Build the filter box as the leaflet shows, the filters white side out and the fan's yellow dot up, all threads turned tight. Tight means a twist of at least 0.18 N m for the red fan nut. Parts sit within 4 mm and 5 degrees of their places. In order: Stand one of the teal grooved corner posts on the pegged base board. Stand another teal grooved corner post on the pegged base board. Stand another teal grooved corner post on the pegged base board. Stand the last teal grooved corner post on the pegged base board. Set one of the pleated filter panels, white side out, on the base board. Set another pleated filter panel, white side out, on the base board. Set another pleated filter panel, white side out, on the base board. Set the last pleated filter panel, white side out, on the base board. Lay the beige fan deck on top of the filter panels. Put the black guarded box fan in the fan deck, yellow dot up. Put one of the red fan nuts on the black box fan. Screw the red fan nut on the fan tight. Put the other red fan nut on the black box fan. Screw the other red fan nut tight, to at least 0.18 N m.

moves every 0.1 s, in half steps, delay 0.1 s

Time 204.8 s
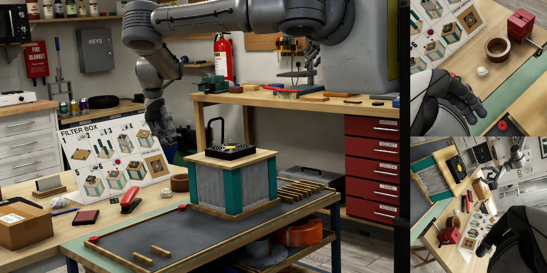C512 R604543775461582542423496437025t514522634i516580635m507547580r489543571e690525704 L465586671537588471546455424040t514477634i526421635m507421635r489456571e463495583

L457528470489462505500
L456524472491462505500
L457528468491464507500
L457526466491464509500
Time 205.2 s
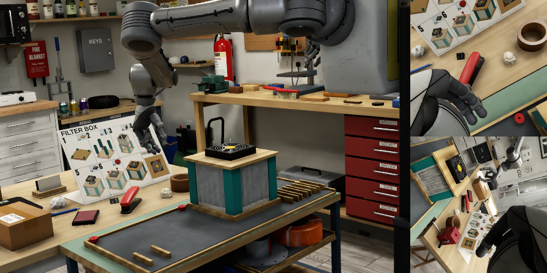C512 R604544774461582542423496437025t514522634i516580635m507547580r489543571e690525704 L456592666541587475566452442040t514477634i526421635m507421635r489456571e463497582

L457526466491462509500
L459526466491462507500
L457528464493464509500
L457528462493464511500e502512502
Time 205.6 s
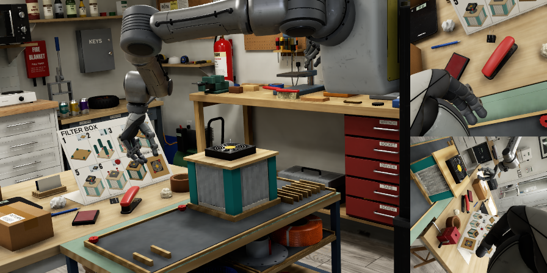C512 R604544774461582542423495437025t514522634i516580635m507547580r489543571e690525704 L447598660542589481581454465040t514477634i526421635m507421635r489456571e462500580

L457528460493464511500e502514502
L457526460493464511500e503514506
L457528460495464512500
L460528458495464514500
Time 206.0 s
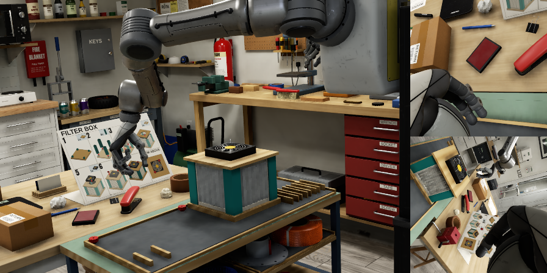C512 R604544774461582542423495437025t514522634i516580635m507547580r489543571e690525704 L438604652539591488591459490040t514477634i526421635m507421635r489456571e462502580

L460530454495464514500
L458528454495464516500
L458530454497464516500
L460532452496464518500
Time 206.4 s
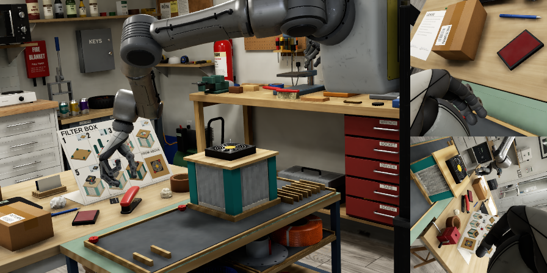C512 R604544774461582542423495437025t514522634i516580635m507547580r489543571e690525704 L429611644532594494594469516040t514477634i526421635m507421635r489456571e462506578

L460530452496466518500e506524505
L460534450496466518500
L462534450496466520500
L463538446498466520500
